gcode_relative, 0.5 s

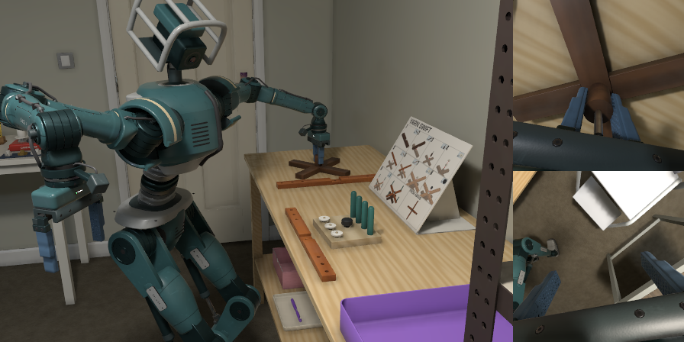R 196 -670 275, 0 0 -100, 0 -100 0, 110. L 274 692 45, 0 0 -100, -68 73 0, 30. Base. Camera 781 -1297 659, -35 89 -31, 93 36 -3

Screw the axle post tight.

T2 G91 G1 X-0.1 Y0.3 Z-0.2 A0.2 B0.4 C0.0 S40.2
